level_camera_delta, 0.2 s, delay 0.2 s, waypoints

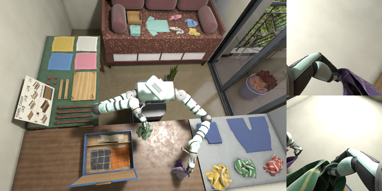R 122 1109 311, 33 71 -63, 32 -71 -63, 0, tips 13 30 106, 18 42 105, 3 42 106. L 473 1316 34, -9 79 -61, 12 62 78, 0, tips 12 -29 106, 14 -42 105, 2 -40 106. Base. Camera 1580, 8 89 45, 100 -9 0

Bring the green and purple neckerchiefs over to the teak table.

R500500500500499500500t502523491i498486493m501491495 L470550480497498500500t502478491i502511496m502507497 B501500501
